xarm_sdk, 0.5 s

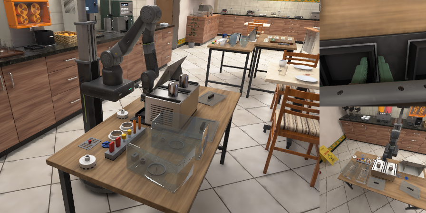R 392 -82 33, 0 0 -100, -1 100 0, 21. Base. Camera 1065 -1348 714, -38 83 -42, 90 43 4
arm.set_servo_cartesian([392.3, -82.2, 32.8, -180.0, 0.0, -179.2])
arm.set_gripper_position(162)
base.move(0.0, 0.0, 0.0)

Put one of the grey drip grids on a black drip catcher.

arm.set_servo_cartesian([393.0, -82.1, 123.9, -180.0, 0.1, -178.7])
arm.set_gripper_position(293)
